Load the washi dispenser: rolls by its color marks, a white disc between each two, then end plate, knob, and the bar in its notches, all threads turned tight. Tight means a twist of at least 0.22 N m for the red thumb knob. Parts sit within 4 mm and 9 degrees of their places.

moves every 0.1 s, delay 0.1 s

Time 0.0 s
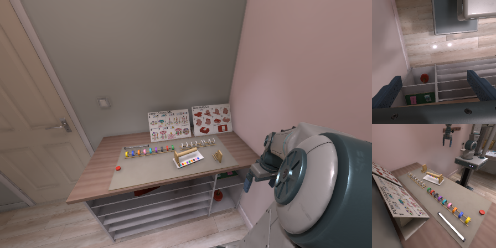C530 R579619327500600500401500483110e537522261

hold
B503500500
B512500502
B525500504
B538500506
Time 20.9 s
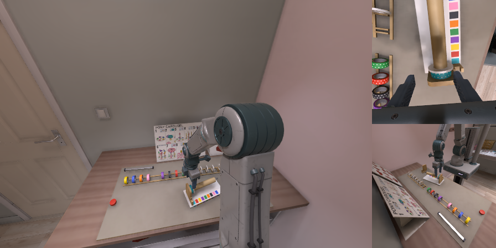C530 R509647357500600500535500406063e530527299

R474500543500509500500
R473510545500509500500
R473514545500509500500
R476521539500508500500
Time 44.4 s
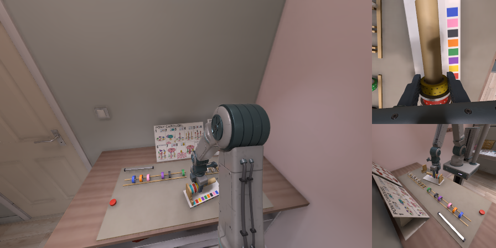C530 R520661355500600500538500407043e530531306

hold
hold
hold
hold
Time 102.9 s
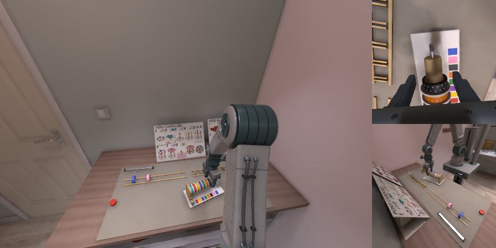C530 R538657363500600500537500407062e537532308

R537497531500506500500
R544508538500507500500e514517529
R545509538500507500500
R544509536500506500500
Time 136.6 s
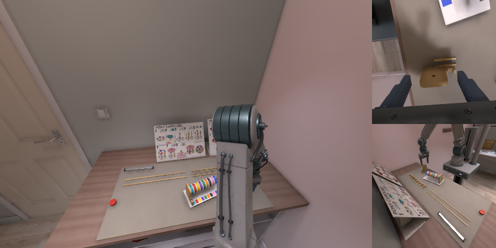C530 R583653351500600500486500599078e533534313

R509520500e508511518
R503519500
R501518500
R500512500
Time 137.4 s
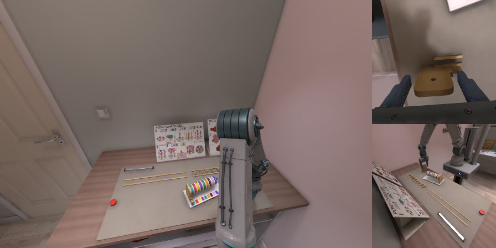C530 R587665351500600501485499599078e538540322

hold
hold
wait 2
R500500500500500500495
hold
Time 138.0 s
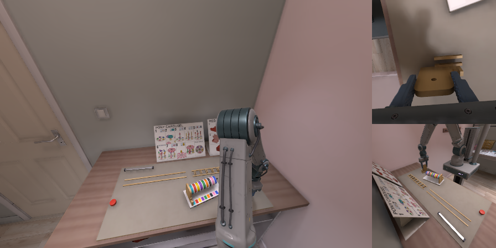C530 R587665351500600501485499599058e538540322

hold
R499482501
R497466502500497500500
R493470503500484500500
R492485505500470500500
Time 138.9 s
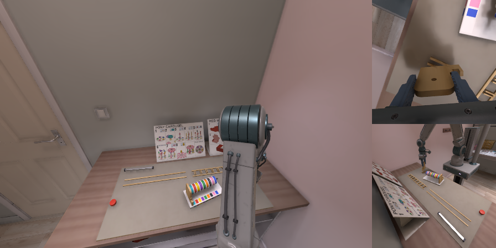C530 R582654355500600501432500574058e536533312

R487499508500461501500
R487499508500460500500
R488499508500460500500
R488499508500460500500
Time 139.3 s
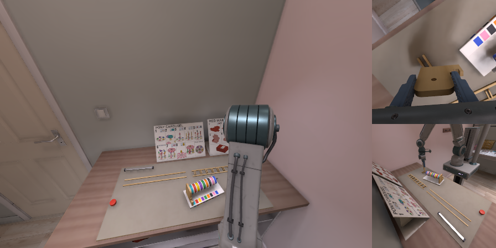C530 R577653358500600500403500524058e538532310

R488499508500460500500
R487498509500460500500
R487498509500460500500e500500499
R487499508500460500500
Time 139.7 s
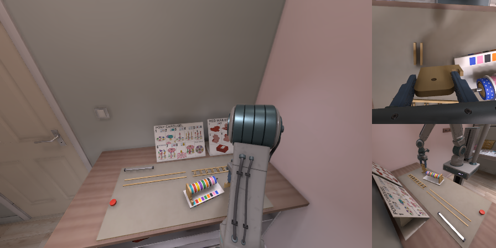C530 R571653362500600500406500466058e540532309

R487499508500461500500
R488499508500461500500
R488499508500460500500
R487499508500460500500
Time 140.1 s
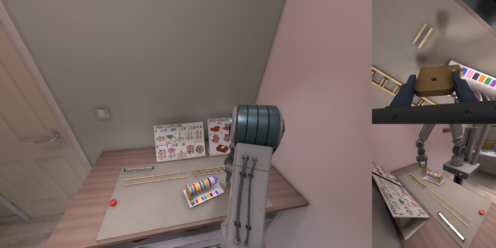C530 R566652365500600500441500419058e540532308

R487498508500460500500
R488499508500460501500
R488499508500460501500
R488500508500462500500
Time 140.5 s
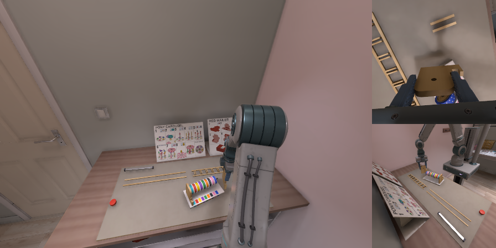C530 R561652369500600500496500400058e542532309

R490505506500469500500
R493510504500478500500
R496508502500488500500
hold
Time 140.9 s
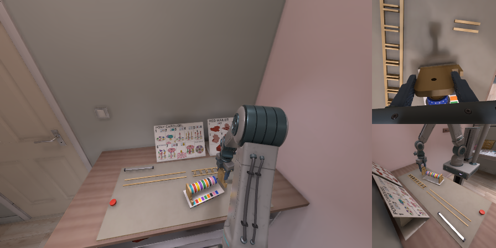C530 R557654371500600500536500407058e544533310

hold
hold
R498506499
R495512498
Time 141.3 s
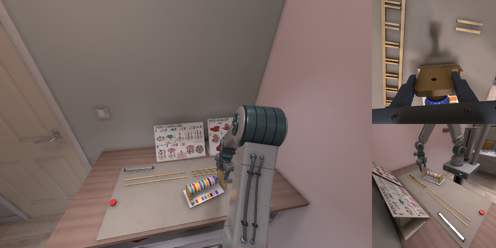C530 R557655371500600500537500407058e544534311

R493514497
R493512496
R494508496
R494503497
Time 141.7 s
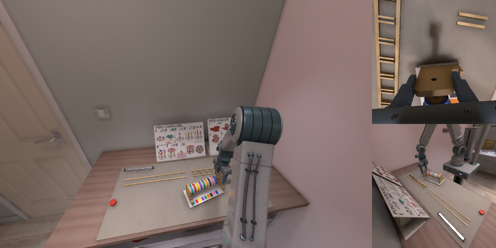C530 R554660370500600500537500407058e544535313

R492500497
R491499496
R489500495
R489500495
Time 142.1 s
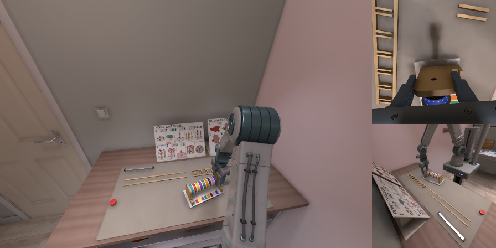C530 R551660368500600500537500407058e542535313

R492500497
R497500499500500500512
hold
hold
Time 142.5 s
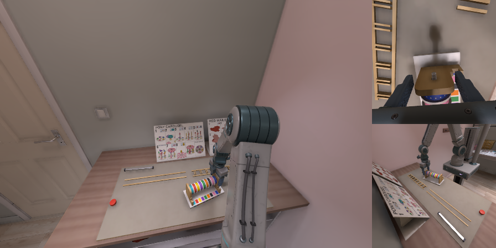C530 R548661367500600500537500407070e541534312

hold
hold
hold
hold
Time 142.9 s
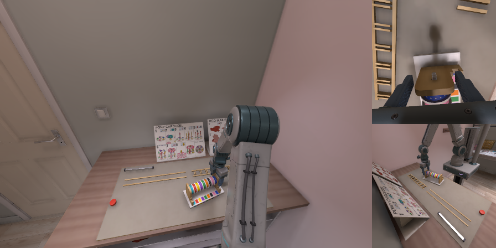C530 R548661367500600500537500407070e541534312

hold
hold
R500480500
R499460499
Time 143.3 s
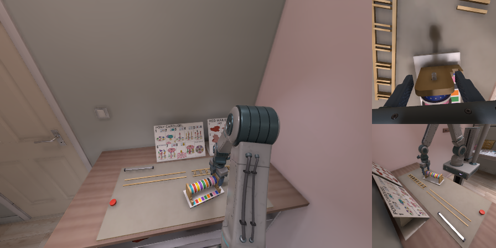C530 R548660367500600500537500407070e541534312

R492449498
R483452497500500500482
R467467495500503500500
R452485491500506500500
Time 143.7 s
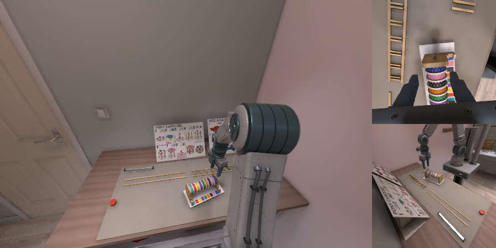C530 R543640366500600500537500407052e538528299

R445500490500507500500
R444508490500507501500
R444511490500506501500
R444511490500506500500
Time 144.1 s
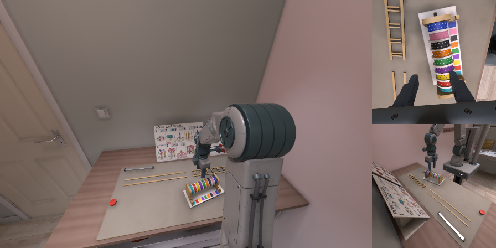C530 R520640362500600500527500404052e532526295

R443510490500506500500
R444510490500506501500
R444511490500506501500
R444511490500506500500e475507510
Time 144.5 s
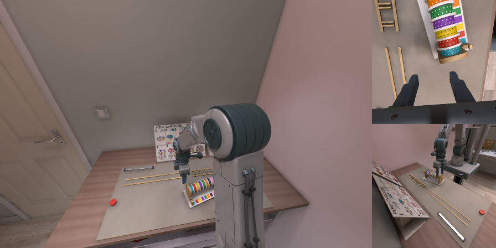C530 R496645359500600500518500402052e525527298

R444511490500506500500e472508510
R444511490500507500500
R445511490500507501500
R445511490500506501500
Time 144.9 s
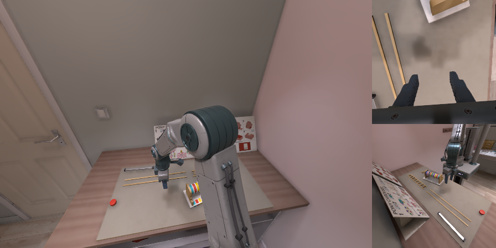C530 R472650355501600500509500400052e513531303

R444510489500506501500
R444510489500506500500
R444511490500506500500
R445511490500506500500
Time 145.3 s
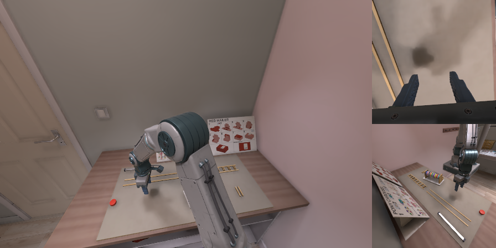C530 R449654350500600500500500400052e500537307

R445511490500506501500
R445510490500506501500
R445510490500506501500
R446511490500506500500
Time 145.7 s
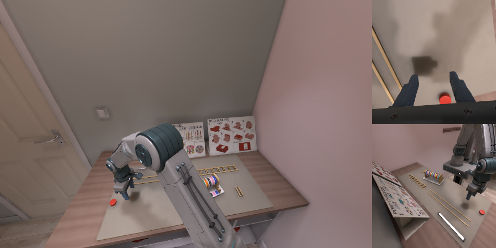C530 R425659347500600500491500400052e486546309

R455515492500505500500
R467517494500504501500
R484512497
R495504499
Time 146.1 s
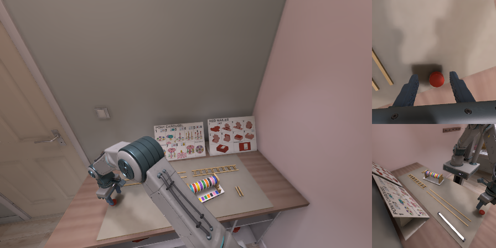C530 R408665344500600500484500401052e473557309

hold
hold
R496505501500494500500
R492510501500489500500
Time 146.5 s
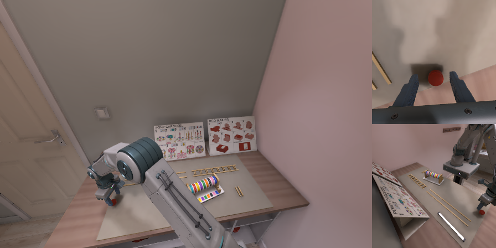C530 R407665344500600500485500401052e472558309

R490513500500486500500
R491514500500486500500
R493516500500490500500
R496518500500495500500
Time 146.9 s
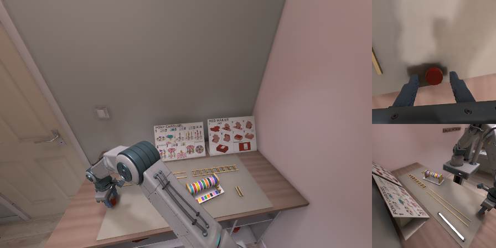C530 R403671344500600499504499400052e469563312

R498512500
R500505500
hold
hold
R500500500500500500477
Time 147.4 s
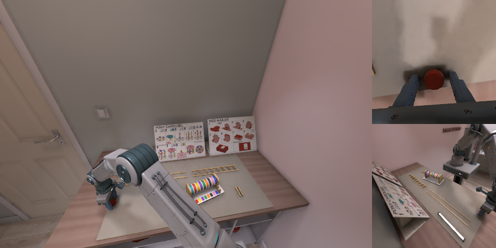C530 R402675344500600500507500400052e467566313

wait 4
R500500500500500500495
hold
hold
R504481501
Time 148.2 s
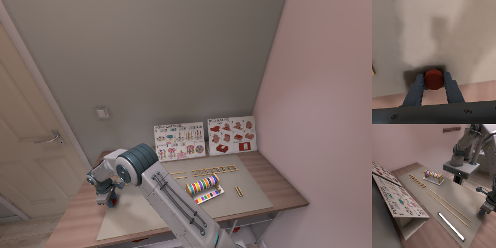C530 R402676344500600500507500400032e467566313

R511464502500501501500
R524460505496505508500
R537470507491508514500
R545479510489510518500
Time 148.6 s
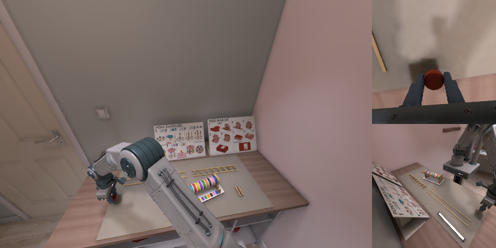C530 R407664345496600498504498400032e475557313

R549485510488511519500
R550487510488511519500e567481521
R551488511488510518500e569487520
R551488510488510517500
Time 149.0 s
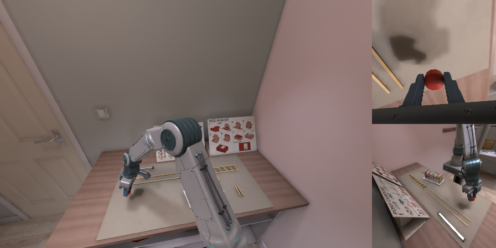C530 R427657348468594486491482402032e502545321

R551487511486509517500
R551487511485508517500
R551487511485508517500
R552486511484508517500
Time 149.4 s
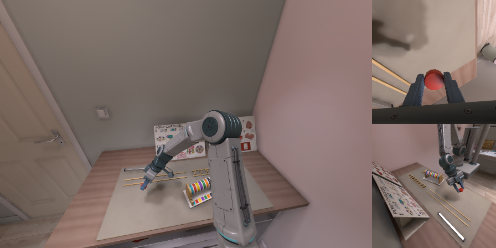C530 R449652352444579475486461409032e532545329

R552486511484508517500
R552486512484507516500
R552486511484506516500
R553486511483505515500
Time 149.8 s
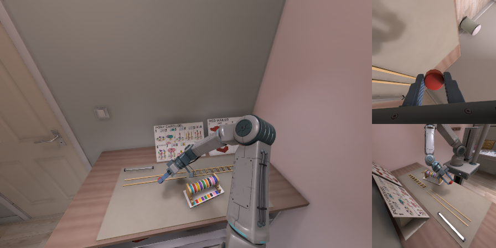C530 R470646357423556468488439422032e559552331

R553486511482503515500
R553486511482502515500
R553486512482502515500
R554486512482503515500
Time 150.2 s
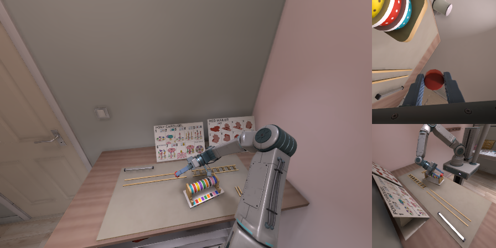C530 R493639361412528462500420440032e577562330

R554486512482503514500
R554487512484502508500
R554489512487501502500
R553490512489500498500
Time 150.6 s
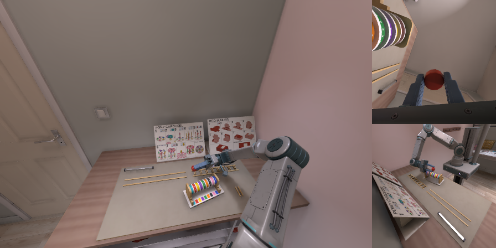C530 R516634366407502463514409461032e589572328

R553492512490500496500
R553499512489499495500
R551508511488499495500
R541521510492500497500
